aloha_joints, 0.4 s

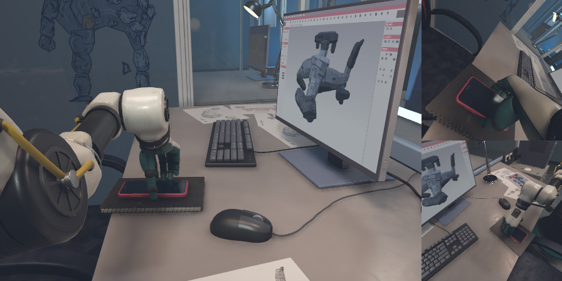R joints 26 16 71 13 -58 2, 582 -370 28, 1 0 -100, 99 -12 1, 69, tips 15 8 124, 21 92 128, 4 91 125, -12 91 121, -27 91 109. Torso joints 357. Camera -91 -410 342, 95 -12 -30, -13 -99 -3
[0.453, 0.280, 1.239, 0.231, -1.014, 0.032, 0.72, 0.015, 0.008, 0.124, 0.021, 0.092, 0.128, 0.004, 0.091, 0.125, -0.012, 0.091, 0.121, -0.027, 0.091, 0.109, 0.357]

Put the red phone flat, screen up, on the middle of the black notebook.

[0.451, 0.279, 1.241, 0.230, -1.013, 0.033, 0.77, 0.015, 0.004, 0.124, 0.021, 0.095, 0.128, 0.004, 0.094, 0.125, -0.012, 0.094, 0.122, -0.027, 0.094, 0.107, 0.357]
